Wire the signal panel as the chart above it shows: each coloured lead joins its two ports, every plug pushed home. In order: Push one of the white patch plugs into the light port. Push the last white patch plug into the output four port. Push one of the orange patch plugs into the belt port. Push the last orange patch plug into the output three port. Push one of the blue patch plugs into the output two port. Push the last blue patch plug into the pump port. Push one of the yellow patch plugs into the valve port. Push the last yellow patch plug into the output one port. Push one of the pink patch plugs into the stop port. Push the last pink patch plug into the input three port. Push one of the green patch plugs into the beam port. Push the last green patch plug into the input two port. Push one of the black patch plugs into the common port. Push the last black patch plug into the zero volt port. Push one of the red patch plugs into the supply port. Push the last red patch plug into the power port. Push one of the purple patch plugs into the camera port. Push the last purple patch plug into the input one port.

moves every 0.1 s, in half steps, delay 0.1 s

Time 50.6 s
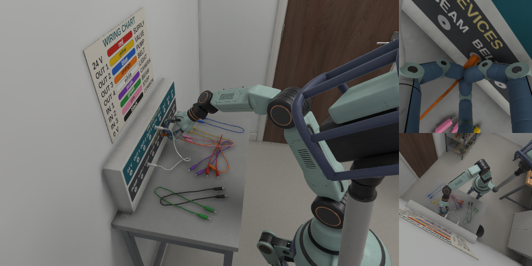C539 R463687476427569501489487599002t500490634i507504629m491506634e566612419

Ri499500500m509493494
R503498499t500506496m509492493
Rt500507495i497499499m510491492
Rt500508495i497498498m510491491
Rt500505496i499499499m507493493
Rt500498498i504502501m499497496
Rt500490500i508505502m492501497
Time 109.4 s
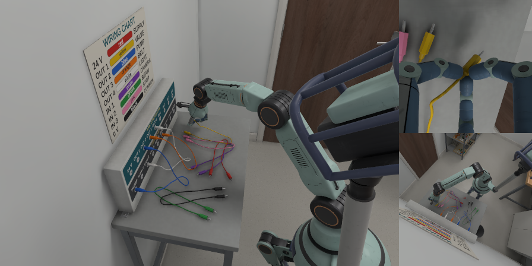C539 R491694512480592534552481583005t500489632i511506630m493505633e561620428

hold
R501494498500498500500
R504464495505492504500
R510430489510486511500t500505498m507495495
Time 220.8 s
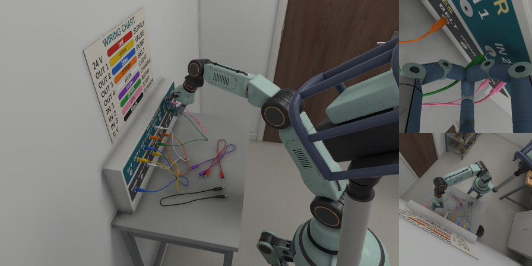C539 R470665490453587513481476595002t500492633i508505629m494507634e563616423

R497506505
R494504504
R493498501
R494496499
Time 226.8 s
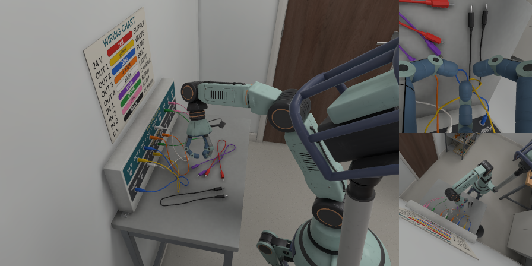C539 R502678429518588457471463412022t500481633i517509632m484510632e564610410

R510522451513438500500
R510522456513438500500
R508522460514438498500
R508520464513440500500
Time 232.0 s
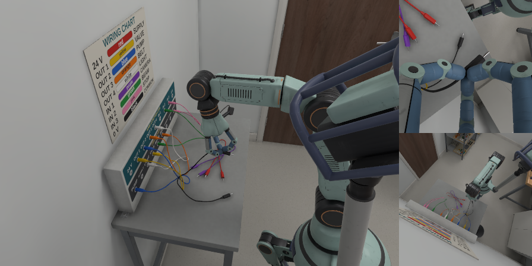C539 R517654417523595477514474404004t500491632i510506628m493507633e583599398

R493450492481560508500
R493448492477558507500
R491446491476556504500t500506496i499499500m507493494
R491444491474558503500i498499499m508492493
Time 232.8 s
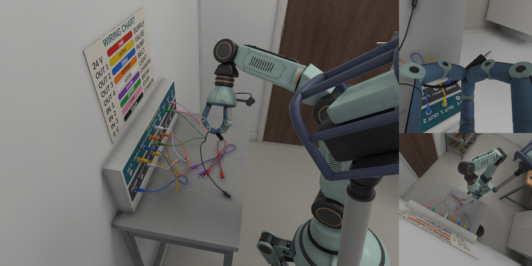C539 R511628412480578441442442443002t500492632i508505628m494508633e591596395

R491432487462548500500
R488428488458548500500
R489426486456546499500t500507495m509491492
R489420486452542499500
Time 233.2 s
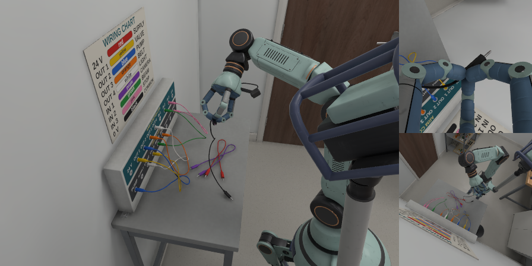C539 R508612408457559432428432487002t500492633i508504628m494508634e595595391

R489416486449538500500
R490410489447534499500
R490400489443530499500
R492392489445524500500
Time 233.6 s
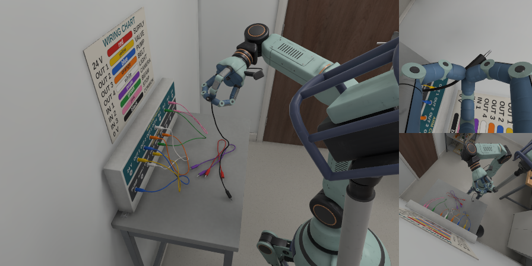C539 R506591406438531428430437533002t500492633i508504628m494508634e598594386

R494386490445518500500
R496398494457512502500
R497422496479506503500
R498454499493502501500
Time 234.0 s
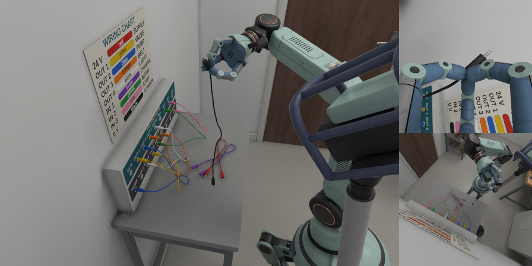C539 R504569404431510428434450556002t500492633i508504628m494508634e598594386

R497484501497500501500
Rt500506496i500500501m507492493
R500502500t500506497m507492494
hold
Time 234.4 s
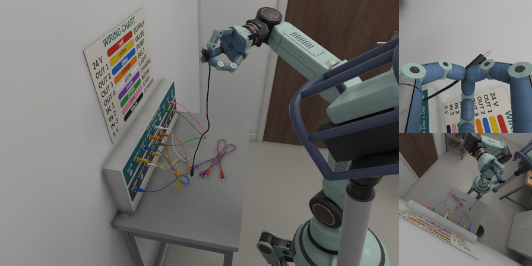C539 R504567404431509428434451557002t500492633i508504628m494508634e597594387

hold
hold
hold
hold
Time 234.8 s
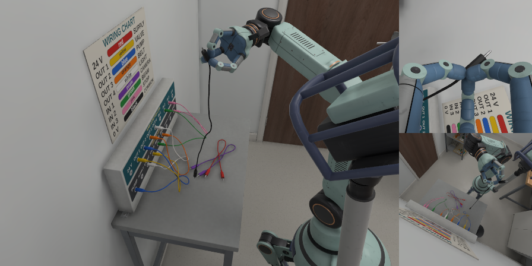C539 R504567404431509428434451557002t500492633i508504629m494508634e597594386

hold
hold
hold
hold
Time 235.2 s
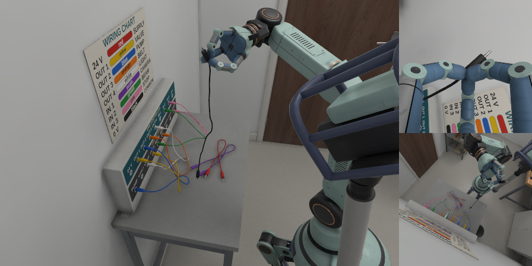C539 R504567404431509428434451557002t500492633i508504629m494508634e597594386

hold
hold
hold
hold
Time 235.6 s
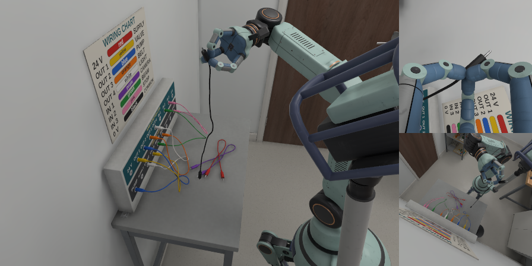C539 R504567404431509428434451557002t500492633i508504629m494508634e597594386

hold
hold
hold
hold
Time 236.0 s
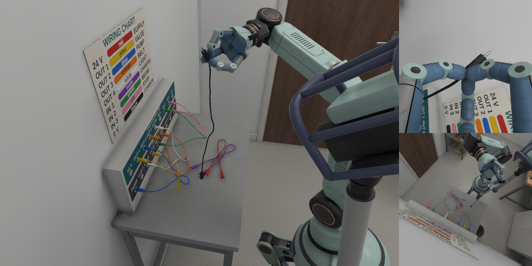C539 R504567404431509428434451557002t500492633i508504629m494508634e597594386

hold
hold
hold
hold
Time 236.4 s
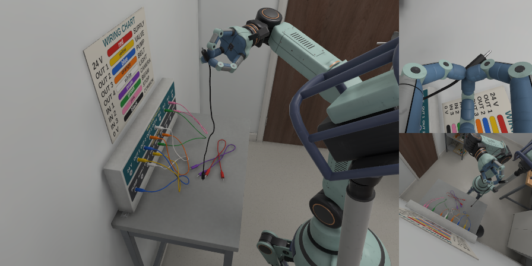C539 R504567404431509428434451557002t500492633i508504629m494508634e597594386

hold
hold
hold
hold
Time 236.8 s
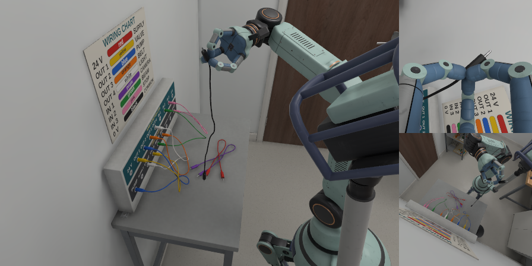C539 R504567404431509428434451557002t500492633i508504629m494508634e597594386

hold
hold
hold
hold
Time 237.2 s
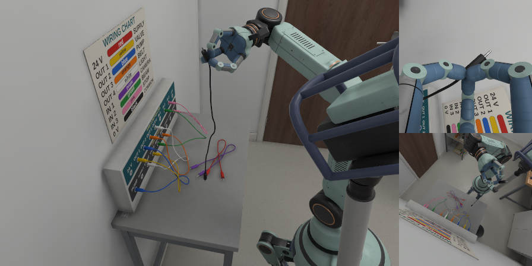C539 R504567404431509428434451557002t500492633i508504629m494508634e597594386

hold
hold
hold
hold
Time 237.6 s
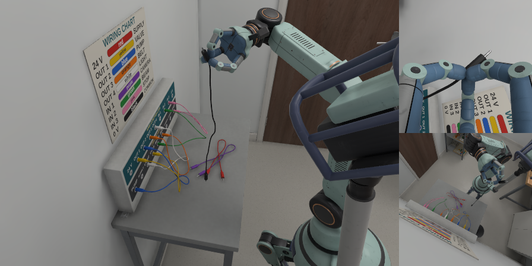C539 R504567404431509428434451557002t500492633i508504629m494508634e597594386

hold
hold
hold
hold
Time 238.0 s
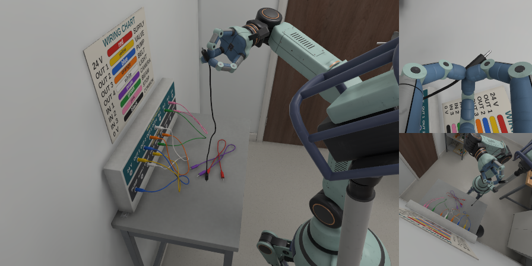C539 R504567404431509428434451557002t500492633i508504629m494508634e597594386

hold
hold
hold
hold
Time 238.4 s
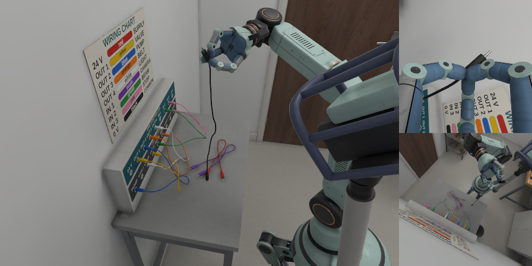C539 R504567404431509428434451557002t500492633i508504629m494508634e597594386

R502512486509502491500
R505528471517504482500
R506546459524506474500
R507560457529508467500t500507495i498499499m509491492
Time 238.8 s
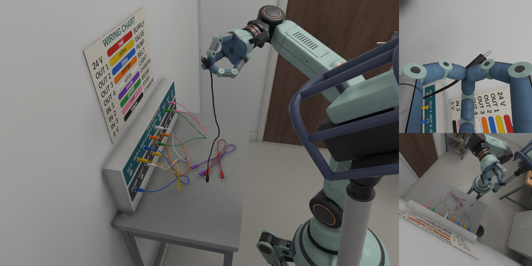C539 R505573399431525432430453553002t500492633i508504629m494508634e601594383

R508570473531508466500t500508495
R508576493530508470500i497499499m510490491
R505576513524506474500
R506576529520504476500
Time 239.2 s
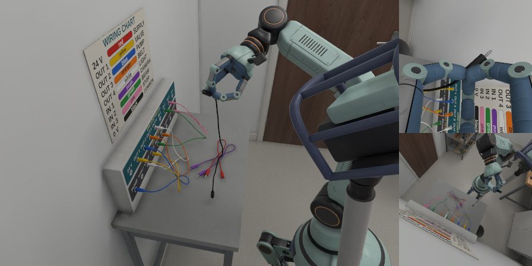C539 R507590397437553443423459548001t500493634i508504629m494508634e606594381

R507574545518504480500t500508494i497498498
R508572557517504482500
R510574567515504483500
R511578574511506485500
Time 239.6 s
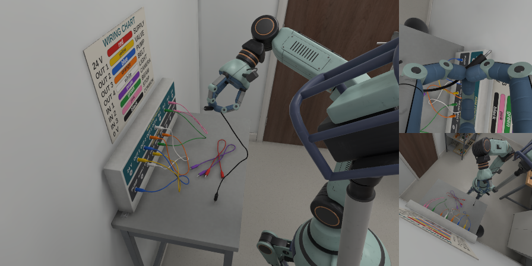C539 R509607409444567452419464545001t500493634i508504629m494508634e604594382

R510588578501516485500
R506596580492526483500
R502598585488530483500
R499594590488530483500
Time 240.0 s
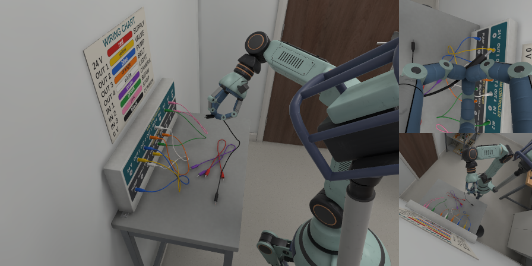C539 R510627427444572458423475559001t500493634i508504629m494508634e599594385

R496592593490530484500
R491590593489530486500
R488588592489528486500
R482590593490528484500
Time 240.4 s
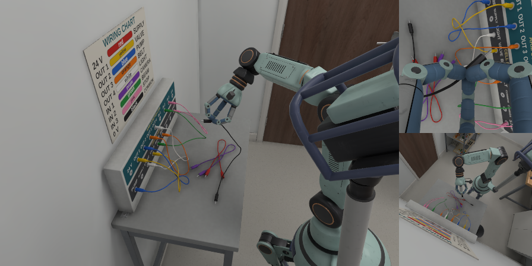C539 R509648447444574463436490576001t500493634i508504629m494508634e590597397

R476586593490528484500
R470584592489530486500
R459584591489530486500
R448582591489530486500
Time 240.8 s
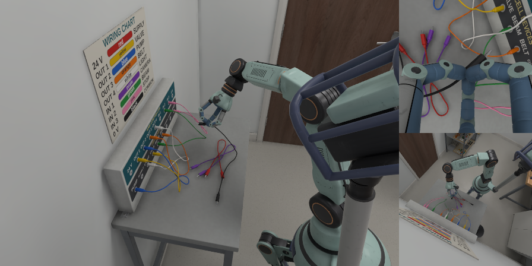C539 R502667468446578468453504588001t500493634i508504629m494508635e580604414

R434576584491528487500
R422570576490528489500
R408560563490526489500
R404548550492522489500
